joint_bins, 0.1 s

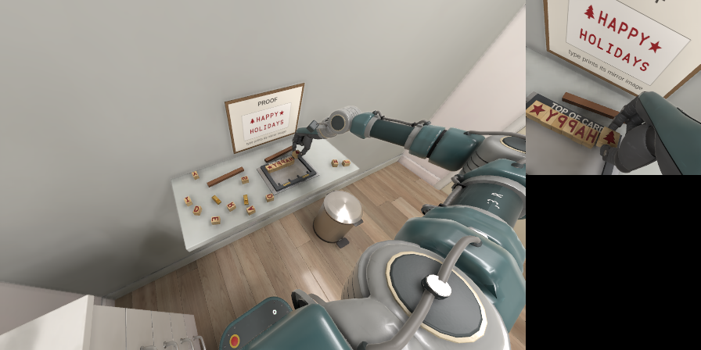R joints 80 89 -92 98 95 -39 12, 508 -418 905, 1 25 -97, 100 -3 0, 11, tips 15 28 124, 16 64 126, 6 45 62, -11 43 56, -22 41 51. Torso joints 666. Camera 120 -44 1383, 56 -31 -77, -49 -87 0

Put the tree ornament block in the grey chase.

128 128 128 128 128 129 128 0 128 128 128 128 128 128 128 128 128 128 128 128 128 128 128 128
